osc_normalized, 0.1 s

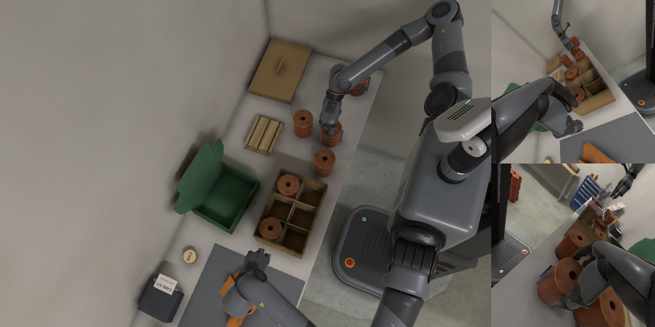R 404 -239 100, 1 2 -100, 0 100 2, 49, tips 15 3 123, 28 93 125, 6 44 65, -13 41 58. L 428 364 244, 0 -1 -100, -17 99 -1, 26, tips 16 -25 124, 25 -68 125, 6 -68 125, -13 -40 67. Base. Camera 255 445 1468, 27 -29 -92, -91 -39 -14

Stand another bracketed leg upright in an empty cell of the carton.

[0.000, -0.001, 0.080, 0.000, 0.000, 0.000, 0.29, 0.000, 0.000, 0.000, 0.000, 0.000, 0.000, 0.000, 0.000, 0.000, 0.000, 0.000, 0.000, 0.000, 0.000, 0.000, 0.000, 0.000, 0.000, 0.45, 0.000, 0.000, 0.000, 0.000, 0.000, 0.000, 0.000, 0.000, 0.000, 0.000, 0.000, 0.000, 0.000, 0.000, 0.000]
